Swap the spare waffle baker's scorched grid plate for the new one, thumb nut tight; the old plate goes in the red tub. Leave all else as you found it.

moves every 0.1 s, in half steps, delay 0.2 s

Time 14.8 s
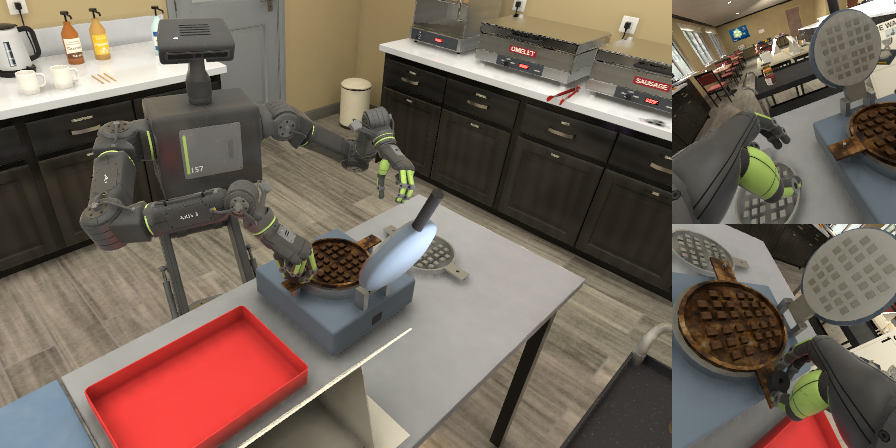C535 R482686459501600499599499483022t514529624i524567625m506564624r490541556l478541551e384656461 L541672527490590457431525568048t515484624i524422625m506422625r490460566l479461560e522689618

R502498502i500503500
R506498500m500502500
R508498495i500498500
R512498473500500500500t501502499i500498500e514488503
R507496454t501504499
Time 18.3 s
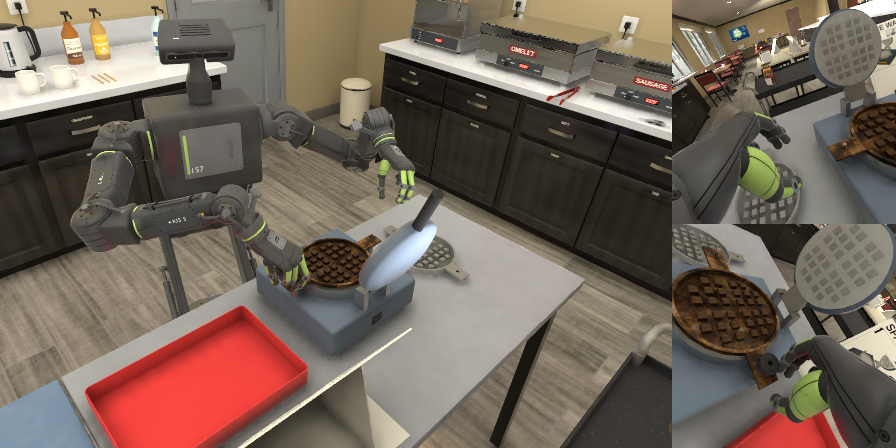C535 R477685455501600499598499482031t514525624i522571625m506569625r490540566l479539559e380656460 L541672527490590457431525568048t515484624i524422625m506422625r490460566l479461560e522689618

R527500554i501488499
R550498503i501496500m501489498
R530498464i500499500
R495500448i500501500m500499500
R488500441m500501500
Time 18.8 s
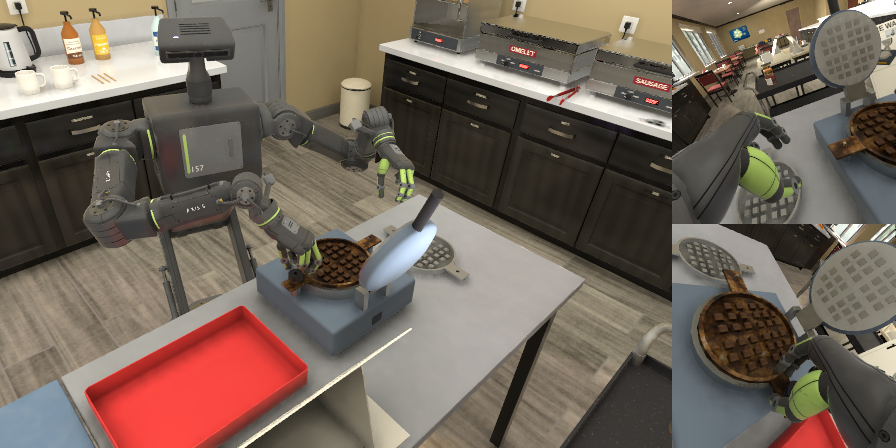C535 R485685466500600499599500483030t515524624i524568625m506570625r490540566l479539559e387655462 L541672528490590456431526568048t515484624i524422625m506422625r490460566l479461560e521689618

R492500437t493502500
R469500458t491507499
R440498490t496505499
R460496528t500501500
R498496558e506496500
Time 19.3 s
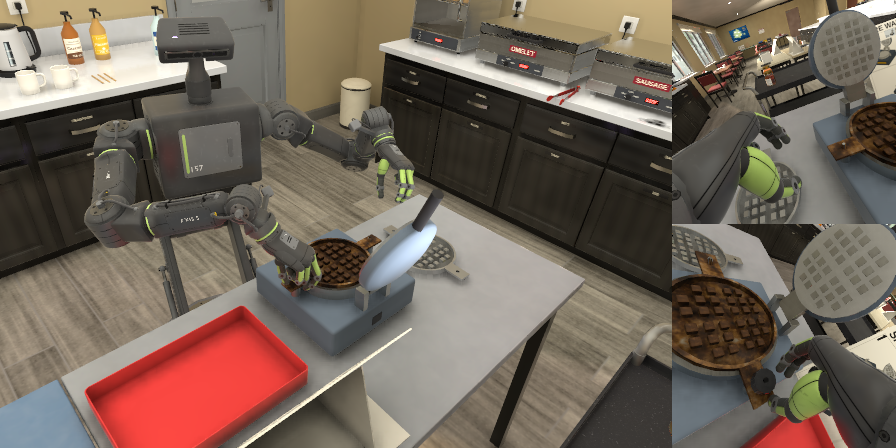C535 R480685453500600500599500483030t514524624i524569625m506570625r490540566l479539559e381656461 L541672527490590457431525568048t515484624i524422625m506422625r490460566l479461560e522689618

R511498579e518496503
R510498593t501500500i502496499e516498503
R529500556i501487499e538496508
R550498503i501495500m501488498
R530498464i501499500m500496499
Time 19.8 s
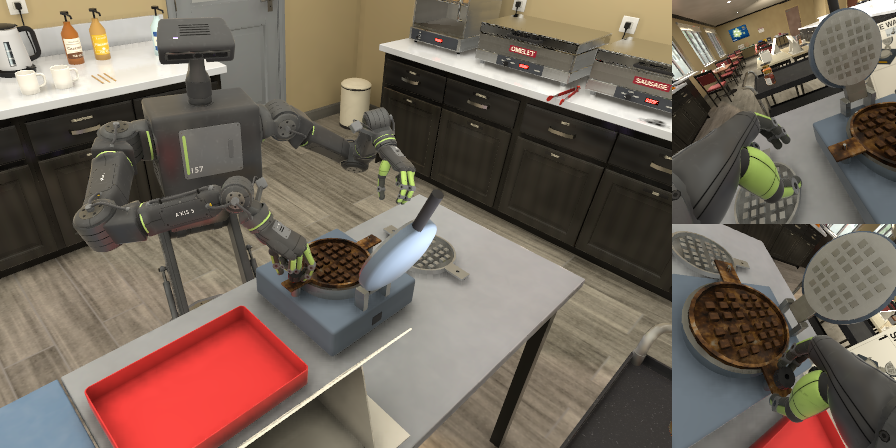C535 R480685464501600499598499482037t514524624i523572626m506579627r490540566l479539559e382655460 L542672527490590457431525568048t515484624i524422625m506422625r490460566l479461560e521689618

R493500447i500501500m500499500
R488498439m500501500
R492500435t493501500
R471500458t492507499
R440500494
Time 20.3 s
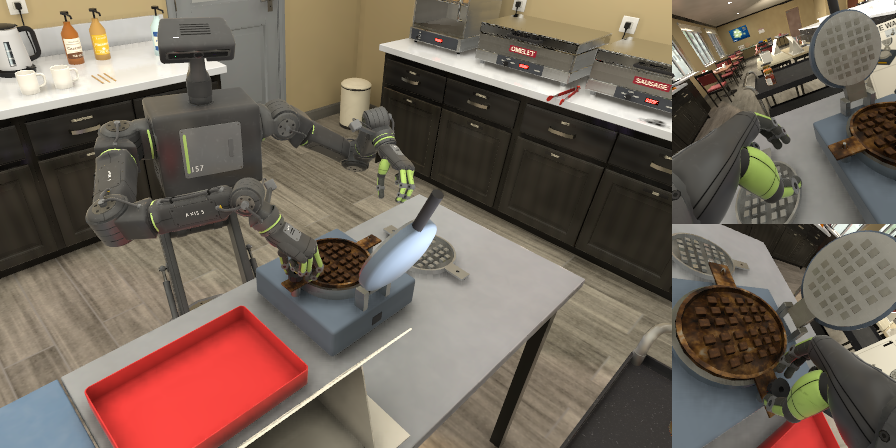C535 R484685458500600500599500483036t521518625i524569625m506569625r490540566l479539559e387655462 L541672527490590457431525568048t515484624i524422625m506422625r490460566l479461560e522689618

R460496530t500501500
R499496552t501500500
R515496547i501500500
Rt501500500i502497499
Ri502490499
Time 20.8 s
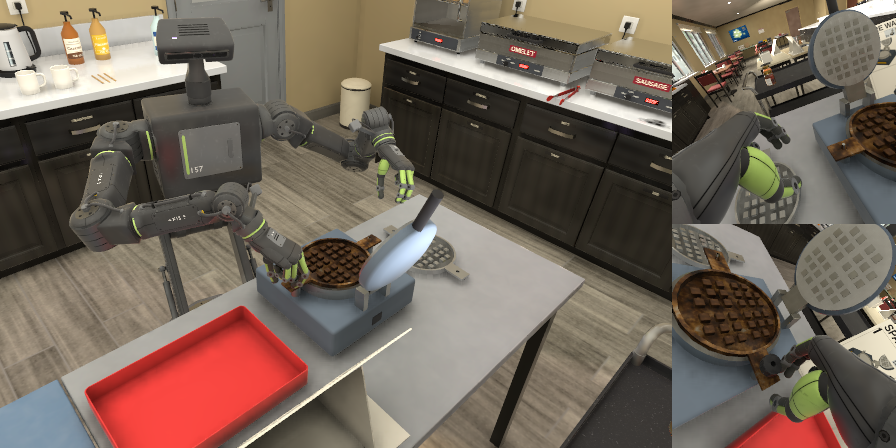C535 R477685455501600499598499481031t514524624i521572626m506569625r490540566l479539559e380656460 L541672527490590457431525568048t515484624i524422625m506422625r490460566l479461560e522689618

Ri501490499
Ri500489499
R494500506i499488498m500495499
R493500512i498487497m500493499
R490500537i498486497
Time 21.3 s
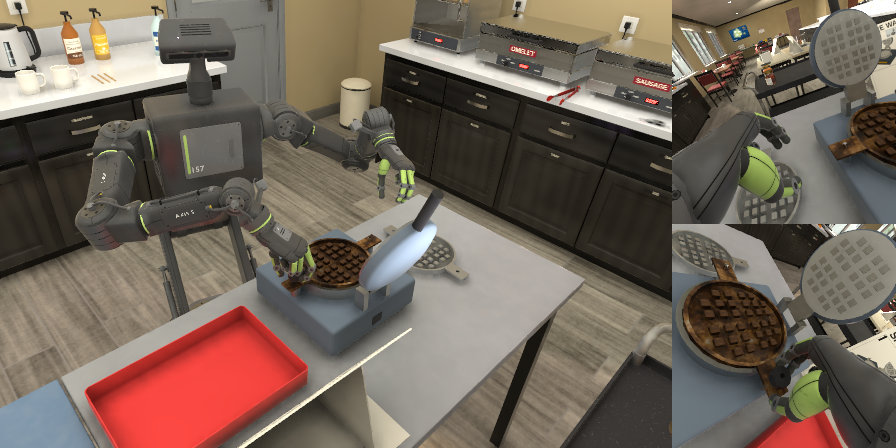C535 R480685459501600499599499483036t515524624i525575626m506574626r490540566l479539559e382656461 L541672527490590457431525568048t515484624i524422625m506422625r490460566l479461560e522689618

R490500558i498486497m501492499e504494500
R522502537m501486497
R550500495i500503501m500485497
R534498464i500507502m500494498
R497498452i500507502m500503501
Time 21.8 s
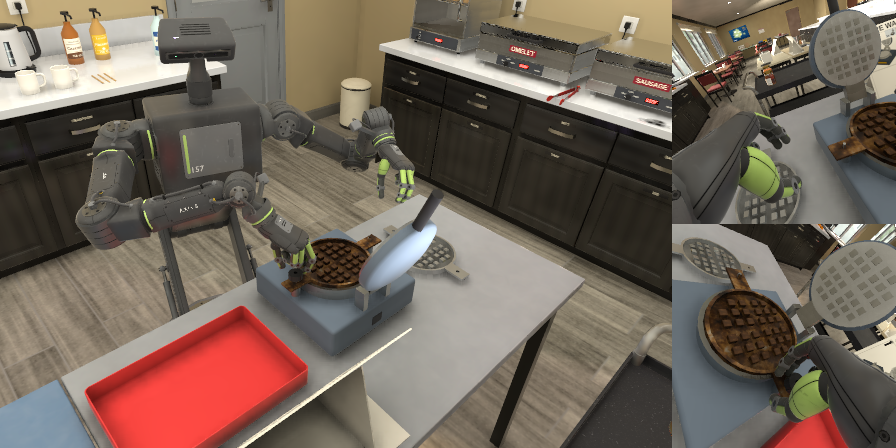C535 R481685467501600499599499483026t515524624i523561623m507569626r490540566l479539559e384655461 L541672527490590457431526568048t515484624i524422625m506422625r490460566l479461560e522689618

R488498443m500505501
R490498435t492502500m500505501
R467500454t490508499
R440500490t496506499
R460498530t500501500
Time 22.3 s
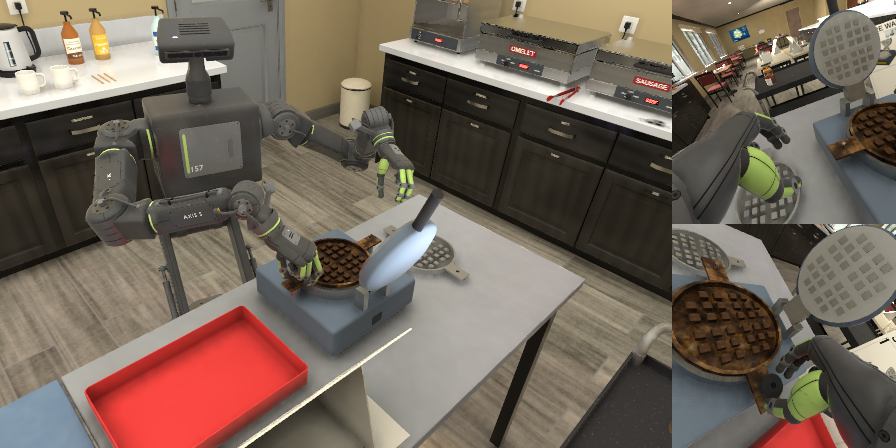C535 R484685453500600500599500483032t515522625i523569626m506569625r490540566l479539559e385655461 L541672527490590457431525568048t515484624i524422625m506422625r490460566l479461560e522689618

R498494558t502500500
R511496577e516496503
R510498593e516496503
R528500558i502488498e538494508
R550498505m501488498
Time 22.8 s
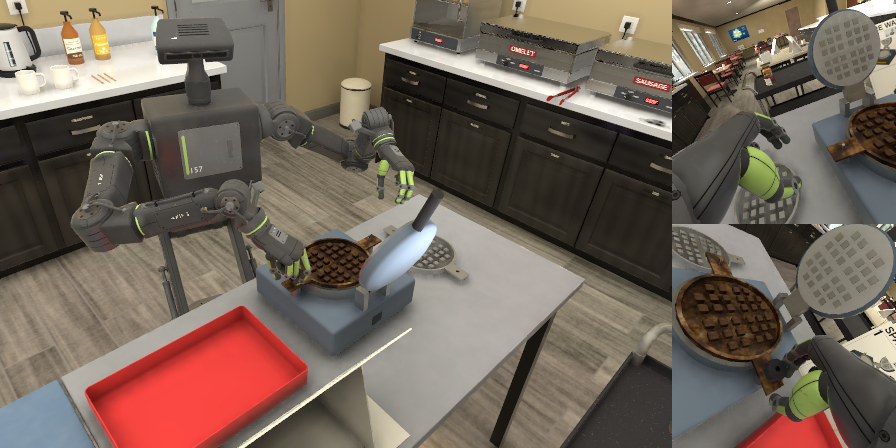C535 R479685459501600499598499481037t515525624i522580627m506573626r490540566l479539559e381655460 L541672526490590457431525568048t515484624i524422625m506422625r490460566l479461560e521689618

R530496464i500499500m500496499
R493500447i500501500m500499500
R488500439m500501500
R492500435t493501500i500501500
R469500458t492506499
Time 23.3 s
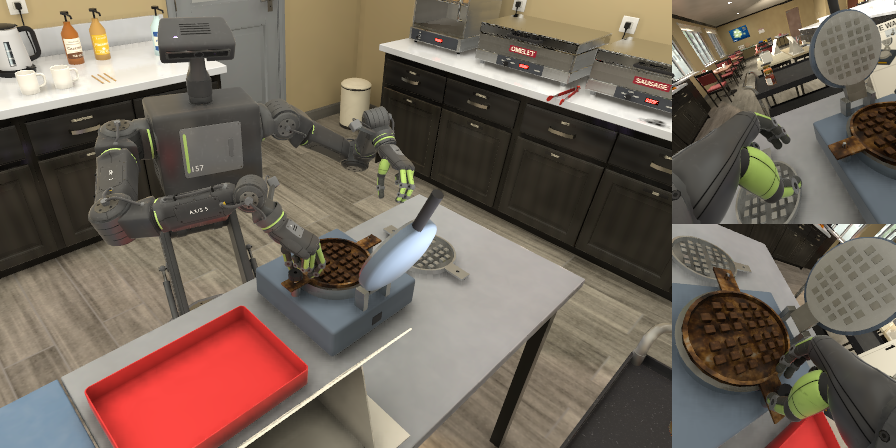C535 R485685462500600500599500484030t521523625i524569625m506568625r490540566l479539559e387654462 L541672528490590457431525568048t515484624i524422625m506422625r490460566l479461560e522689618

R440500494t498503499
R460496530t500501500
R498496558t501500500
R511498577t501500500
R510502589i502495500e516496503
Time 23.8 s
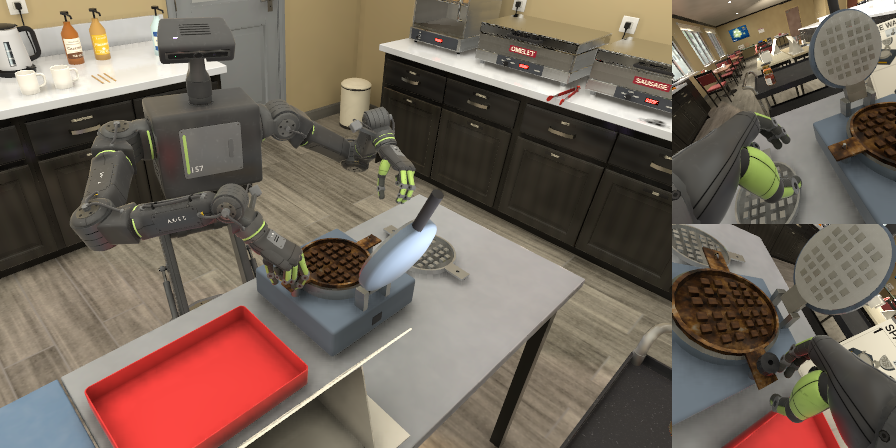C535 R477685454501600499599499483030t514524624i523570625m506569625r490540566l479539559e379656460 L541672527490590457431525568048t515484624i524422625m506422625r490460566l479461560e522689618

R527502550i501489499
R550498497i501497500m500490498
R530500462m500497499
R493500449i500501500m499500500
R488498441m500501500
